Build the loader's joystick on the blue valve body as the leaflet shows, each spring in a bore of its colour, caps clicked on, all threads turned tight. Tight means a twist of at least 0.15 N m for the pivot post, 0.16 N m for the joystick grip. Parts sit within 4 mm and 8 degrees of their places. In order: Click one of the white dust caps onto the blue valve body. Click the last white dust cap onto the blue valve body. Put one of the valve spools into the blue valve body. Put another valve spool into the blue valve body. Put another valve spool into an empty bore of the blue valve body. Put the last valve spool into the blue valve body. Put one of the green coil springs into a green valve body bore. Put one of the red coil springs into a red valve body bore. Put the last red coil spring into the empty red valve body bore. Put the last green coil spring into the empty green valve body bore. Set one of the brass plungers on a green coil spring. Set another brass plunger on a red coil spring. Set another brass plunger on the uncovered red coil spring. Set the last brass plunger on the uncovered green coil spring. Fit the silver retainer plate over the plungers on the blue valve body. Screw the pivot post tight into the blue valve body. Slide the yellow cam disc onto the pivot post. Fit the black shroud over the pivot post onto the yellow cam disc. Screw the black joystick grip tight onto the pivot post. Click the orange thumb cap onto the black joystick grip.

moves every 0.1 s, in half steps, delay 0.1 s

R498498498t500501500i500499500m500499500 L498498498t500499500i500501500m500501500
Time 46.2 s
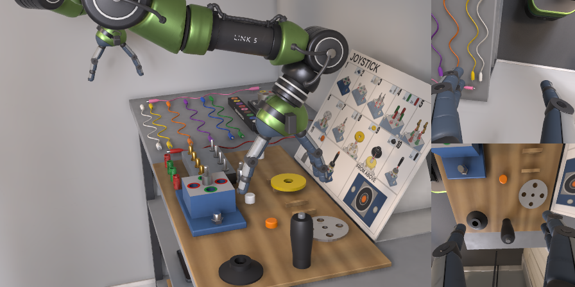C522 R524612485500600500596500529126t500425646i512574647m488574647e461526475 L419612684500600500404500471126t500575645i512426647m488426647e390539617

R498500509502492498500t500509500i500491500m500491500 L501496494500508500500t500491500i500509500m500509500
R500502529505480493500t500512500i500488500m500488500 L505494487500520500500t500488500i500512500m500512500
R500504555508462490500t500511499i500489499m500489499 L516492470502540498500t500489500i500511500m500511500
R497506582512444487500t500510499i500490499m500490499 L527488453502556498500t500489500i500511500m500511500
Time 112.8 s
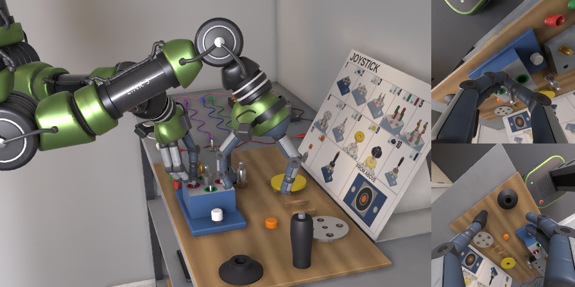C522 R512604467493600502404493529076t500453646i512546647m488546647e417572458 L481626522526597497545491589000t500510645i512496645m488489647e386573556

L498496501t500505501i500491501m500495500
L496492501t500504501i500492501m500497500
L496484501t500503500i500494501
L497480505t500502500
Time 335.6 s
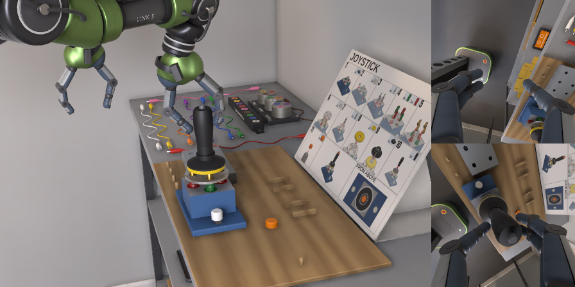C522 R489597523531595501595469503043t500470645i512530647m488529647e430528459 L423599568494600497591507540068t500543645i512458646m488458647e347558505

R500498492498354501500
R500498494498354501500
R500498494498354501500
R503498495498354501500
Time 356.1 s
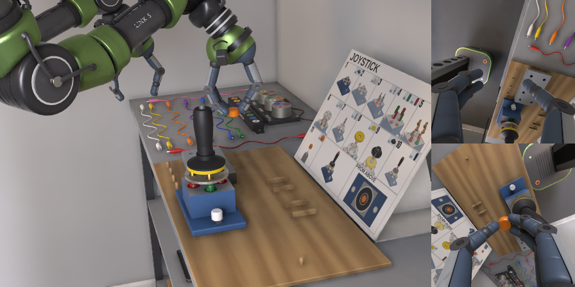C522 R503586517502600500401502515015t500485645i512517646m488517647e432551454 L448599587494600497592507540068t500543645i512458646m488458647e373558524

R438480540500514500500
R457496526501512502500i500492497m500494498
R475504513
R487504506
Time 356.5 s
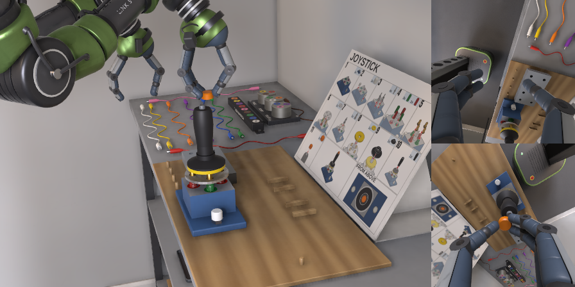C522 R492581525502600500403502523015t500485645i512517646m488517647e429550459 L448599588494600497592507540068t500543645i512458646m488458647e373558524

hold
hold
R498500499
hold
hold
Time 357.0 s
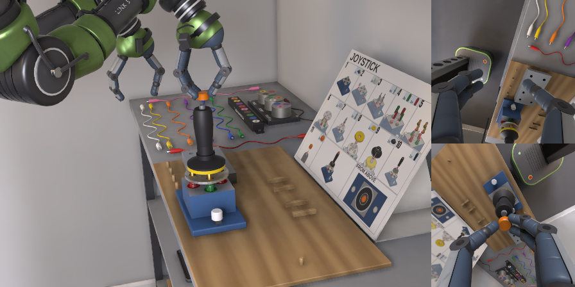C522 R490582526501600500403501525015t500485645i512517646m488517647e429550460 L448599587494600497592507540068t500543645i512458646m488458647e373558524

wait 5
R498500492
R497502488498500501500
R496502485
R496502485
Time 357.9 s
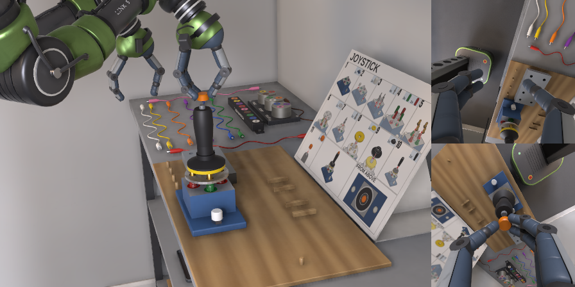C522 R490582525501600500403501525015t500485645i512517646m488517647e429550459 L448599587494600497592507540068t500543645i512458646m488458647e373558524

R496504485498500501500
R497504488
R497506490
R498508494
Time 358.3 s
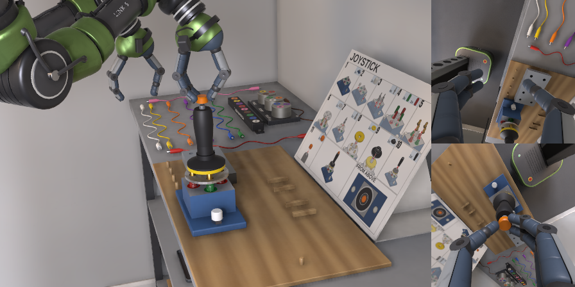C522 R490583523501600498403501525015t500485645i512517646m488517647e429551458 L448599587494600497592507540068t500543645i512458646m488458647e373558524

R499510496
R499512498
R499510498
R498508499
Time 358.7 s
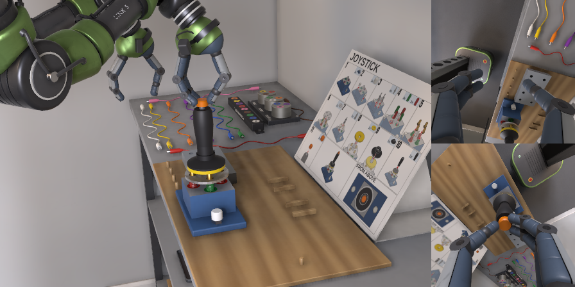C522 R490584523500600498403501525015t500485645i512517646m488517647e428551457 L448599587494600497592507540068t500543645i512458646m488458647e373558524

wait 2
R499500498
hold
Rt500504499i500494498m500497500
hold
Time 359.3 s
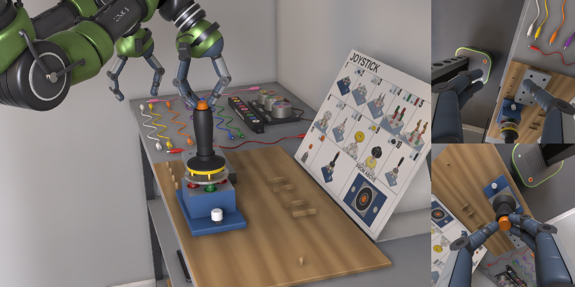C522 R490586523501600498403501525015t500485645i512517646m488518647e428551457 L448599587494600497592507540068t500543645i512458646m488458647e373558524

Rt500503499i500496499m500498500
Rt500501500i500499500m500499500
Rt500499500i500501500m500501499
Rt500498500i500502500m500502500
Rt500497500i500503500m500504500
Rt500496500i500504500m500504500
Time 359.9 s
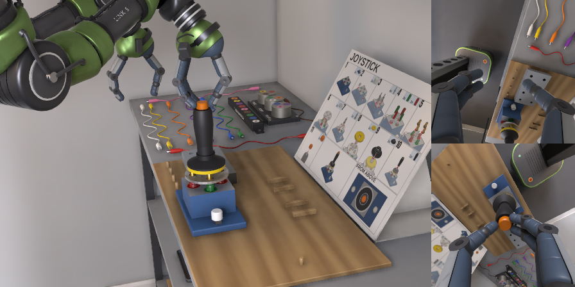C522 R490586523500600498403501525019t500483645i512519647m488519647e428551457 L448599587494600497592507540068t500543645i512458646m488458647e373558524

R497498497m500502500
R497494497t500497500i500501500
R497488497
R497480497502500501500t500498500
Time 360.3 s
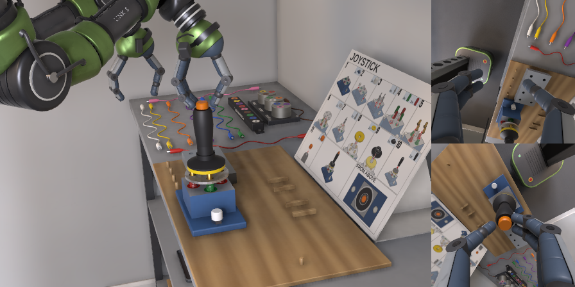C522 R490585523501600498403501525026t500479645i512522647m488522647e428551457 L448599587494600497592507540068t500543645i512458646m488458647e373558524

R498478499504500505500
R496480499504500507500
R495486497
R497490497503500503500
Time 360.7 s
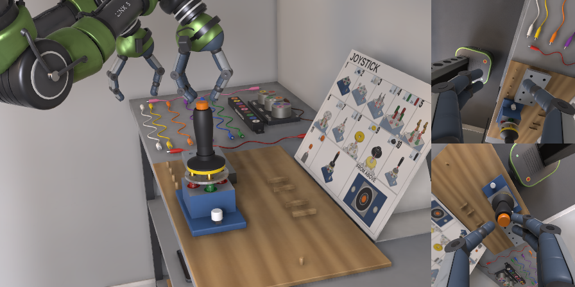C522 R490582523498600500403498525027t500477645i512522647m488522647e429551458 L448599587494600497592507540068t500543645i512458646m488458647e373558524

hold
hold
hold
hold
hold
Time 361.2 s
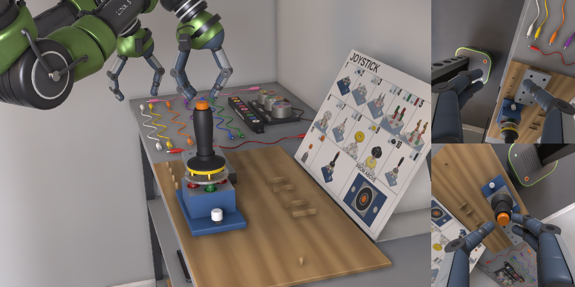C522 R490581523497600501403497525027t500477645i512522647m488522647e429551458 L448599587494600497592507540068t500543645i512458646m488458647e373558524

hold
R498500499t500505500i500495500m500494499
hold
R497502497t500505500i500495500m500494500
R497500497t500505500i500495500m500495500
Rt500505500i500495500m500495500
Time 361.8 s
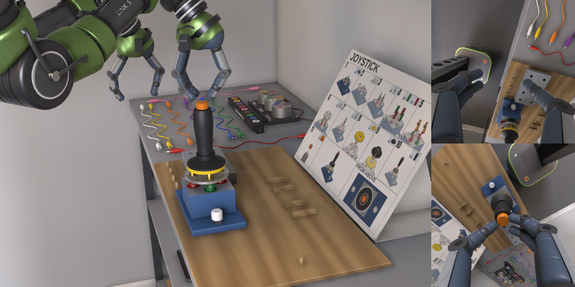C522 R489582523497600501403497525017t500482645i512517647m488516647e429551458 L448599587494600497592507540068t500543645i512458646m488458647e373558524

Rt500505500i500495500m500495500
R499500498t500505500i500495500m500495500
Rt500505500i500495500m500495500
R499502498t500505500i500495500m500495500
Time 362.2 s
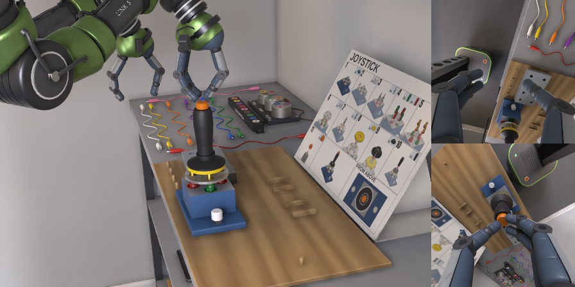C522 R489582523497600501403497525005t500489645i512511647m488510647e429551458 L448599587494600497592507540068t500543645i512458646m488458646e373558524

R497502497t500505500i500495500m500495500
R497506497t500502499i500498499m500498499
R497508497t500509496i500493497m500493497
R498512499t500516491i500487494m500487494
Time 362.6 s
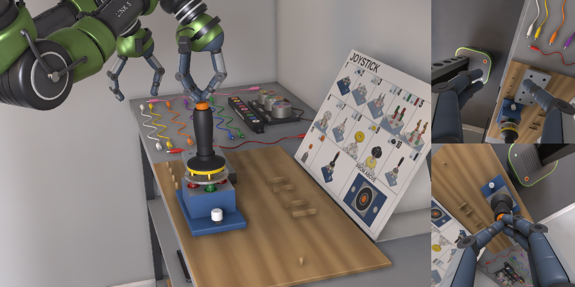C522 R489583523497600501403497525000t500494645i512506646m488505646e429551457 L448599587494600497592507540068t500543645i512458646m488458646e373558524

R496514499t500520488i500483492m500483492
R493518498
R493522498t500517490i500486493m500486493
R495524497t500516491
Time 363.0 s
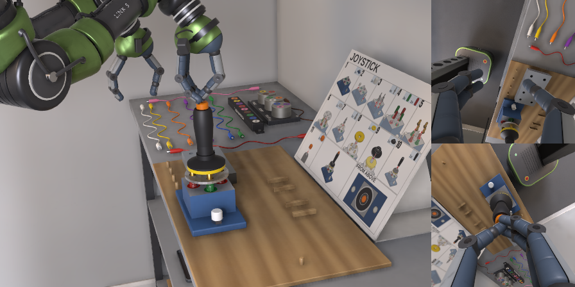C522 R489583523497600501403497525000t500499642i512501644m488501644e429551457 L448599587494600497592507540068t500543645i512458646m488458647e373558524

R495528497i500488494
R496528499
R496530499
hold
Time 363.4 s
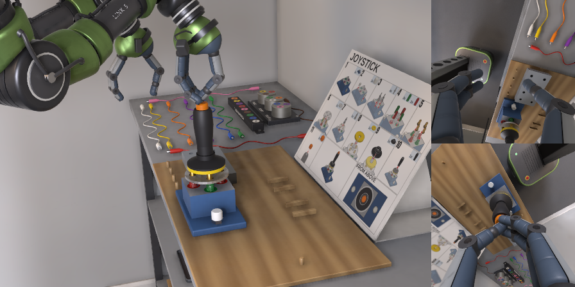C522 R488584523498600501403498525000t500499642i512501644m488501644e428551457 L448599587494600497592507540068t500543645i512458646m488458647e373558524

hold
R501522498t500515491m500488494
R505512496t500505496i500498498m500498498
R505498496t500484502i500517502m500517502
R505486496t500469504i500523503m500525503
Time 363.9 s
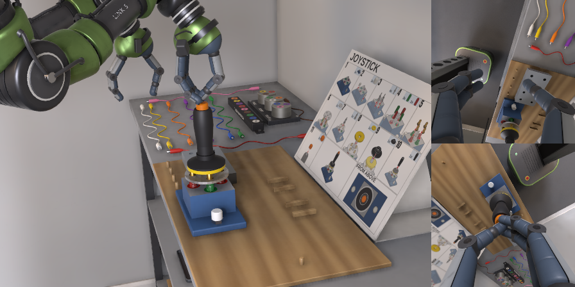C522 R489584523498600501403497525000t500498642i512502643m488501643e429551457 L448599587494600497592507540068t500543645i512458646m488458647e373558524

R501476498t500471504i500529503
R498470494t500477502i500522502m500521502
R493466483t500491501i500512501
R491466467t500497500i500504500m500507500
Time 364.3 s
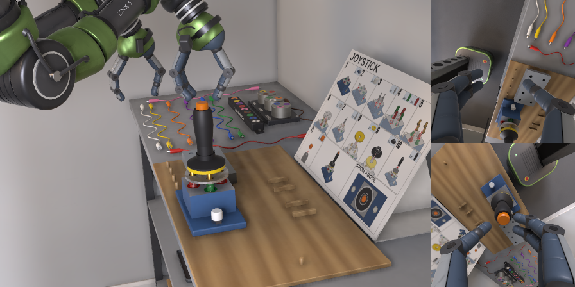C522 R490581523497600501403497525041t500469645i512529646m488526647e429551458 L448599588494600497592507540068t500543645i512458646m488458647e373558524

R488476441
R485488417
R482502399
R483510393
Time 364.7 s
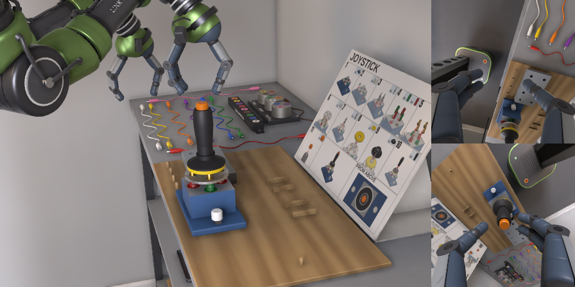C522 R488577516497600501403497525050t500466645i512533646m488533647e427553453 L448599588494600497592507540068t500543645i512458646m488458647e373558524

R483514401
R485514417
R487510439
R491508461
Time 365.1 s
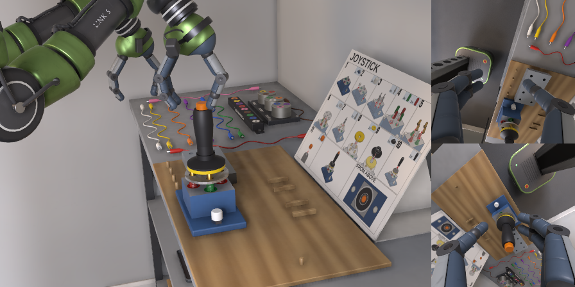C522 R486579499497600501403497525050t500466645i512533646m488533647e421557441 L448599587494600497592507540068t500543645i512458646m488458647e373558524

R494504479
R497502490
hold
hold
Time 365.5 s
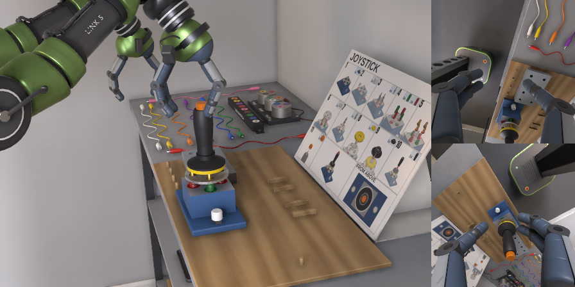C522 R485580494497600501403497525050t500466645i512533646m488533647e418558437 L448599587494600497592507540068t500543645i512458646m488458647e373558524

hold
hold
hold
hold
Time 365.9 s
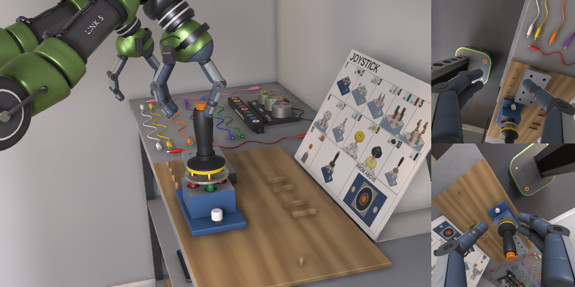C522 R485580494497600501403497525050t500466645i512533646m488533647e418558437 L448599587494600497592507540068t500543645i512458646m488458647e373558524

hold
hold
hold
hold
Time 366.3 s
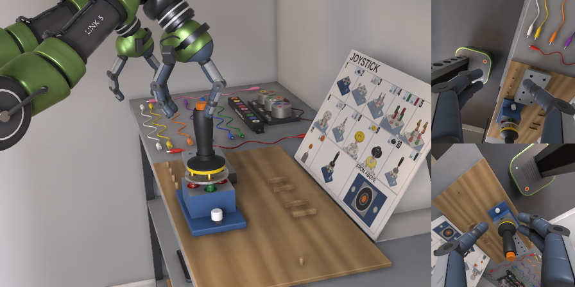C522 R485580494497600501403497525050t500466645i512533646m488533647e418558437 L448599587494600497592507540068t500543645i512458646m488458647e373558524

done
